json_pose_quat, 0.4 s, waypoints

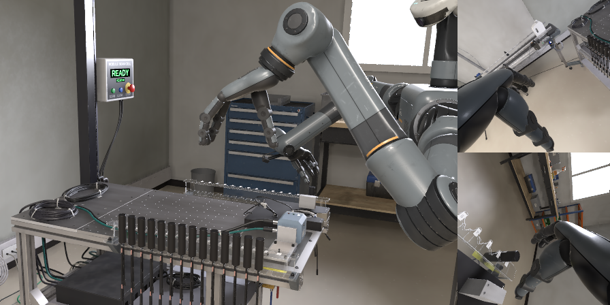R 368 -556 106, -60 4 -80, -21 -97 11, 85, tips 17 -7 123, 28 93 125, 6 97 125, -13 41 66. L 461 393 414, 0 0 -100, -100 0 0, 96, tips 17 13 122, 29 -106 123, 6 -107 125, -18 -107 121. Base. Camera 299 1212 570, 21 -95 -21, -97 -22 3
{"right": {"position": [0.368, -0.556, 0.106], "rotation": [0.018, 0.942, -0.118, -0.315], "gripper": 0.085, "thumb": [0.017, -0.007, 0.123], "index": [0.028, 0.093, 0.125], "middle": [0.006, 0.097, 0.125], "ring": [-0.013, 0.041, 0.066]}, "left": {"position": [0.461, 0.393, 0.414], "rotation": [0.000, 0.707, -0.707, 0.000], "gripper": 0.096, "thumb": [0.017, 0.013, 0.122], "index": [0.029, -0.106, 0.123], "middle": [0.006, -0.107, 0.125], "ring": [-0.018, -0.107, 0.121]}, "base": [0.000, 0.000, 0.000]}

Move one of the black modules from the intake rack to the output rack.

{"right": {"position": [0.399, -0.487, 0.128], "rotation": [-0.084, 0.934, 0.078, -0.339], "gripper": 0.062, "thumb": [0.016, 0.007, 0.124], "index": [0.027, 0.084, 0.125], "middle": [0.006, 0.085, 0.125]}, "left": {"position": [0.462, 0.393, 0.414]}}
